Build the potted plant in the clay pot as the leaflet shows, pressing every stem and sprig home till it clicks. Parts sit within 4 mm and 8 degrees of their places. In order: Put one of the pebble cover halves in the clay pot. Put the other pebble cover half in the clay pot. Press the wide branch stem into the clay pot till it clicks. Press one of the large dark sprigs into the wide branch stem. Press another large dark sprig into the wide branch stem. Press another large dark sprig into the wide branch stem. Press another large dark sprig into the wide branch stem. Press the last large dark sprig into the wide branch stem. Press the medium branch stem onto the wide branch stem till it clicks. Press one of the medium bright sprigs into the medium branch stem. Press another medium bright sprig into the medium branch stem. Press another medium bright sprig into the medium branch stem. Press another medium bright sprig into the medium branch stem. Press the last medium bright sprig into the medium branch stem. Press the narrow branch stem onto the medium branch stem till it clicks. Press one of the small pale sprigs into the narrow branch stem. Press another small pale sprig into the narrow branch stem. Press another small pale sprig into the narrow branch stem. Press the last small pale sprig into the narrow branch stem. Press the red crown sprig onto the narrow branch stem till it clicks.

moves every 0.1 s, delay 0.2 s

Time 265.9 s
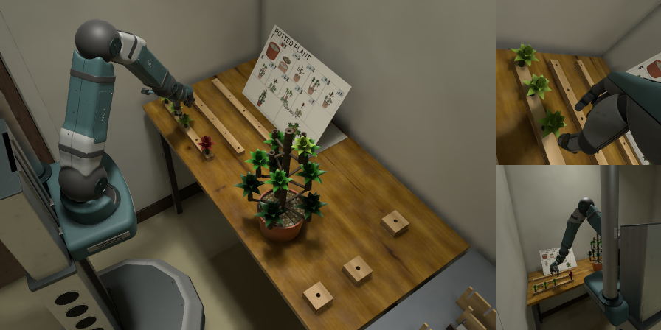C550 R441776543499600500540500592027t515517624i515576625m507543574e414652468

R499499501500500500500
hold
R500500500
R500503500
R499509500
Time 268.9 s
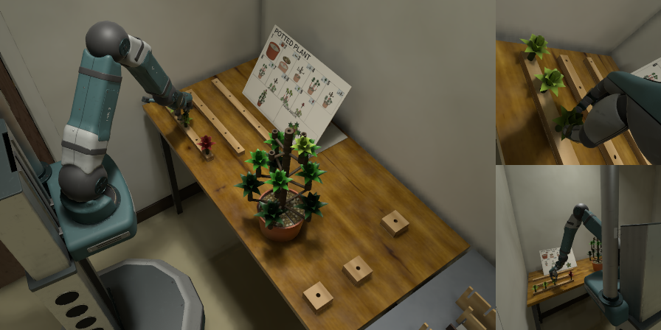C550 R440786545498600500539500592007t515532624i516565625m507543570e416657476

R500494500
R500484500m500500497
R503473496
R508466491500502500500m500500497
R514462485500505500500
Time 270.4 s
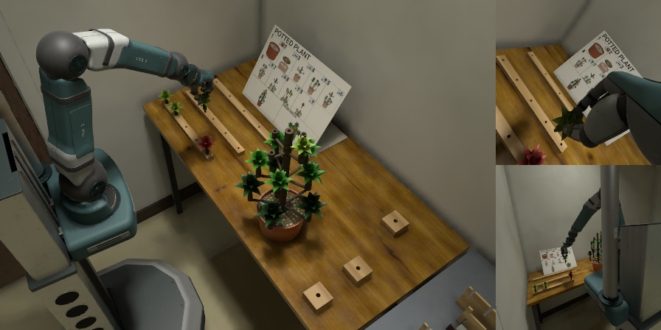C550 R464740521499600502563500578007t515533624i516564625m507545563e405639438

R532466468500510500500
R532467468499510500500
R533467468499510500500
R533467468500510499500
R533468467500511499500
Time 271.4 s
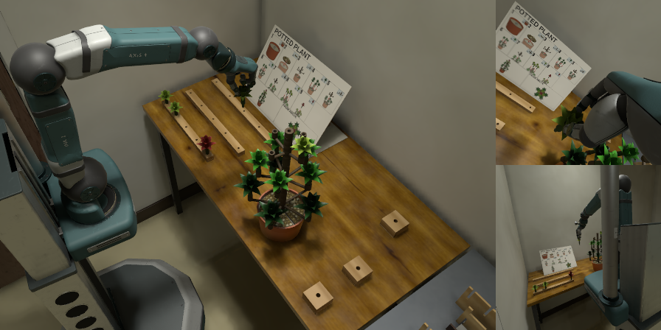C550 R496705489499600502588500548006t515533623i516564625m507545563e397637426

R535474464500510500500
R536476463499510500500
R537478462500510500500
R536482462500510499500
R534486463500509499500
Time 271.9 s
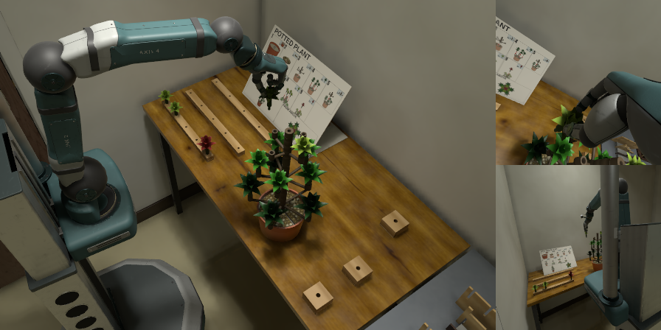C550 R514691471500600503595500530006t516533623i516564625m507545563e403638427

R531492467500508499500
R527498471500507500500
R521503476499505500500
R516507482499503499500t506536482i507464481
R510506488500502499500t505532485i505467484
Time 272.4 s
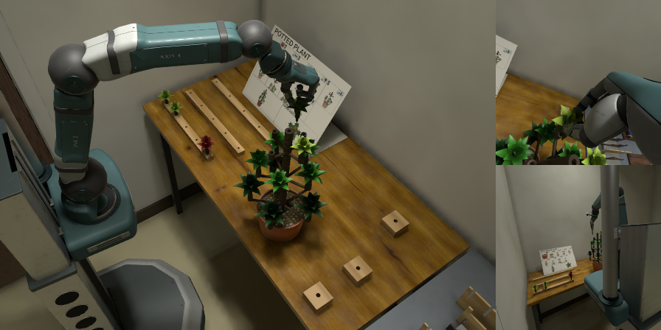C550 R530686454500600503599500515006t516533623i516564625m507545563e414639428

R504503494t504526490i504474489m500501499
Rt502518494i503481493m500501498
Rt502517494i499481493m500500499
R500500499500500500500t505517494
hold
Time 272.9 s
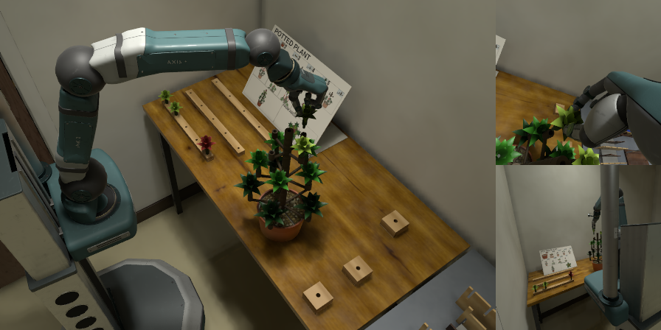C550 R533688451501600502599499513008t515532624i520564625m507546561e417640428

Ri502483494m500500501
R500503500501502500500
R501506499503504501500
R501506498503505502500
R501506499503504501500t500518494
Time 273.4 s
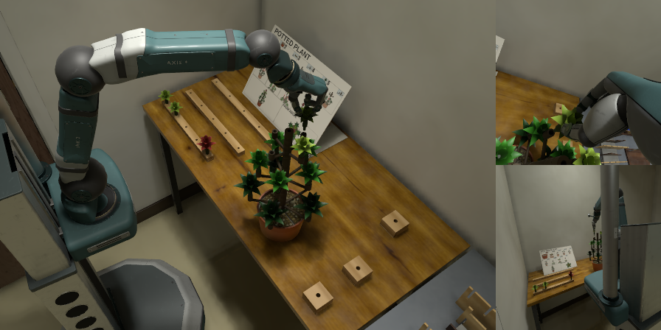C550 R533689450501600504599499511008t518532624i515564625m507545562e417640428

R500506500
R500506500
R500506499
R500506499
R500504500
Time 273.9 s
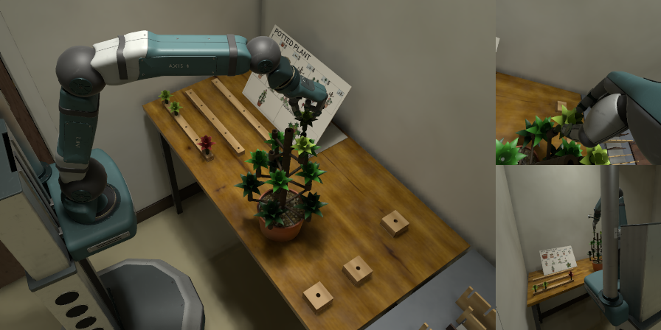C550 R534692450500600507600500506008t518532624i515564625m507545562e418640428

hold
R500500500
Rt499518494i503482494
R500500500
R500503501498497500500
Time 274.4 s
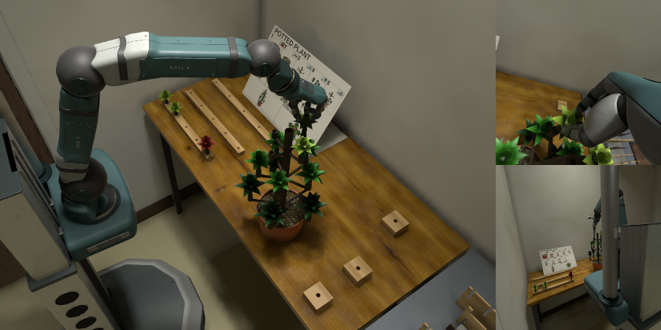C550 R534694450500600507600500506008t518531624i515564625m507545562e418640428

R500506501496494500500
R500507500496495500500
R500507500
R500507500
R500510499t501523492i504478492
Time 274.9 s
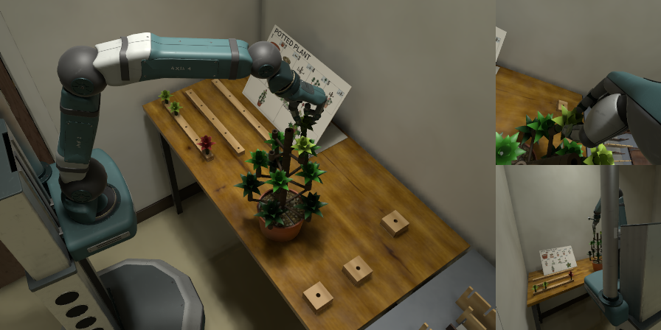C550 R534696450500600502599500512008t516531624i515564625m507545562e418640428

R501513499t502527489i505474489
R501515499t503531487i506470487
Rt504535484i507467484
Rt504538481i507464481
Rt505539479i508462479
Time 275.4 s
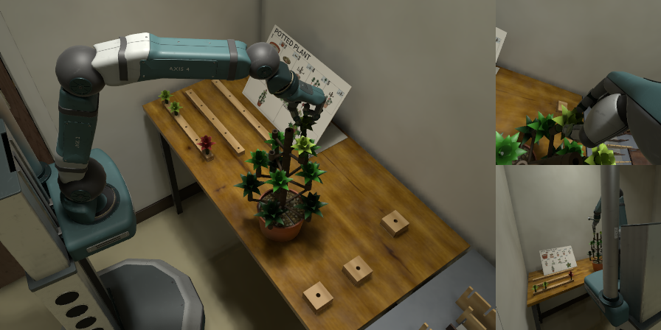C550 R533696450501600503599499512007t516532624i515564625m507545562e418640428

hold
R501513499
R502508499
R502502499
R501499499
R501497499
R501496499
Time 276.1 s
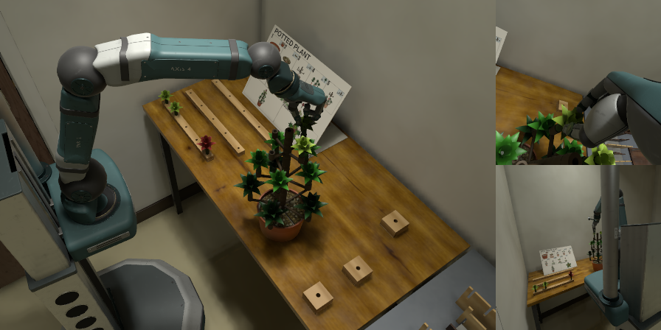C550 R534696450499600503599500512007t516533623i515563624m507545562e418640428

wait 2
Rt502521492i504479492
Rt499500500i500499500
Rt500498500i500502500
R500497500t499497500i499504500
Rt500490499i500510500m500499503
Rt499490499i500511500m500499506
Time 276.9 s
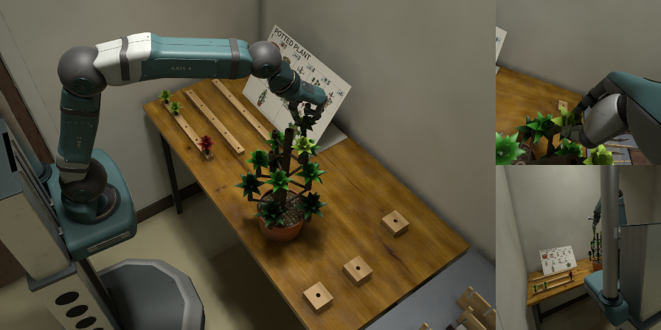C550 R534695450499600502599500512012t516528624i515565625m507545562e418640428

Rt499492500i500506500
Rt499498500i500500501m499500506
Rt500501501m499500506
Ri500498500
Rm500500502
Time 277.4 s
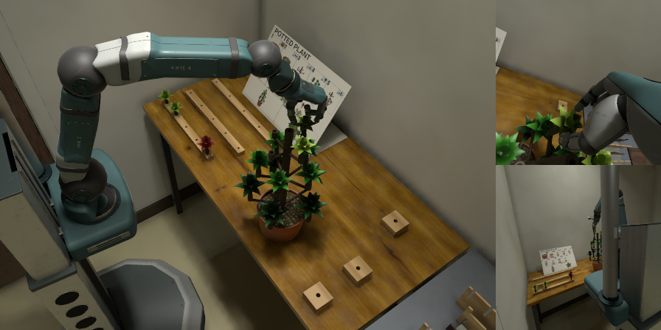C550 R534695450499600502599500512025t515519624i515575626m506544570e418640428

Rm500500502
hold
R500493500t500497500i500503500
R500480500
R497474503500499500500
R492476508500498500500
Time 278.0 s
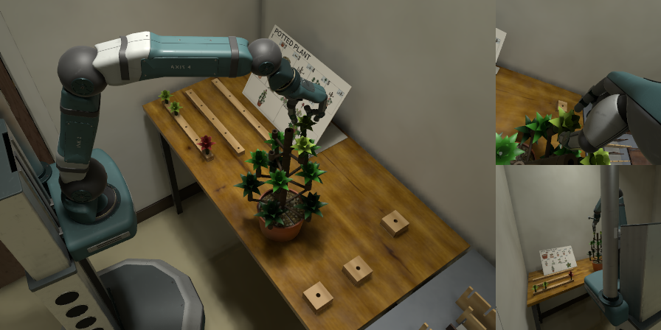C550 R534693450499600502599500512025t515519624i515575625m506544574e418640428

R486484516500496500500
R478495524500494500500
R472506530500492500500
R468514535499490500500
R466520538499489500500
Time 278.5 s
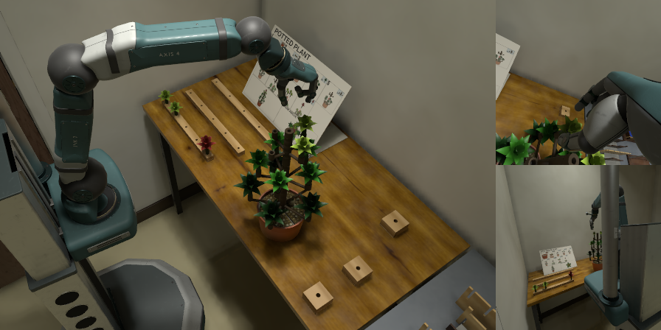C550 R526685458500600502598500519027t515518624i515576625m506544574e414639428

R465523539500489500500
R466525539500489500500
R466526539499488500500
R466527538499488500500
R466529538499488500500
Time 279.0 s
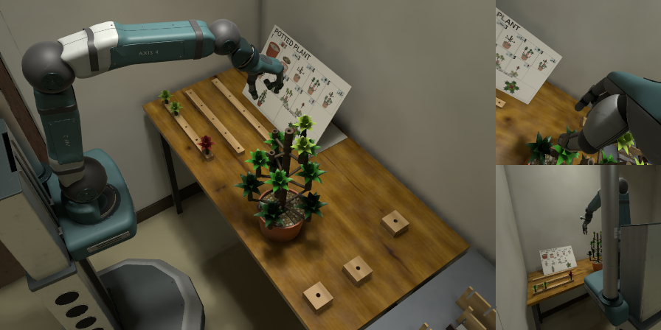C550 R508696477500600500592500539027t515518624i515576625m506544574e403637427

R466529538499488500500
R466530538500488500500
R467530537500488500500
R466530537499487500500
R466531537499487500500
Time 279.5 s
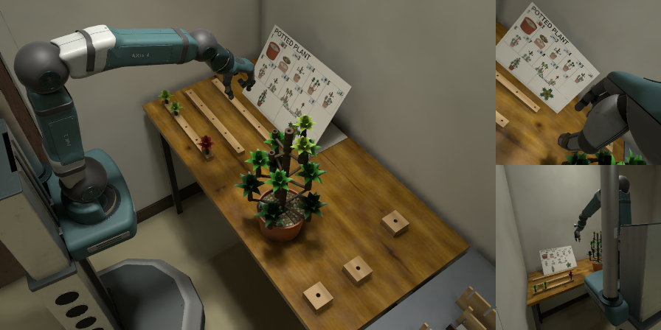C550 R491712495501600499581500559027t515518624i515576625m506544574e399637427

R467532537500487499500
R467532537500487499500
R466532536500488500500
R466532536500488500500
R466533536500488499500
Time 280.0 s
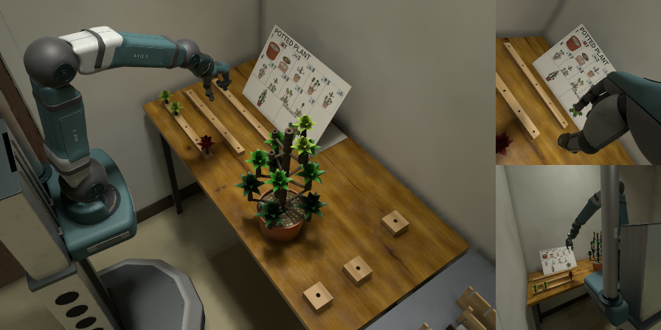C550 R474729514503600497564500577027t515518624i515576625m506544574e402638431

R467533536500488499500
R467534535500488500500
R466534535500489500500
R466533535501489500500
R467533535501489499500
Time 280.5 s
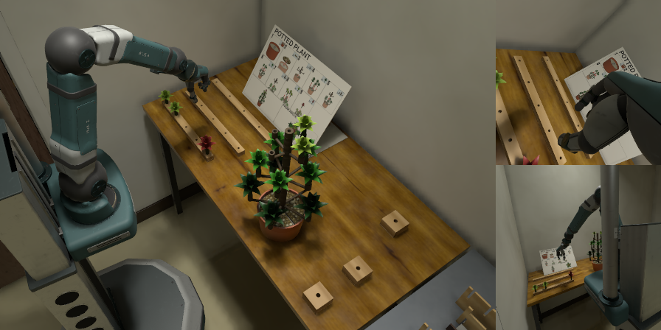C550 R457747531505600497545501589027t515518624i515576625m506544574e408640444

R468534535500489499500
R468534534500490500500
R468533532501491500500
R471530529501492500500
R475526526501493500500
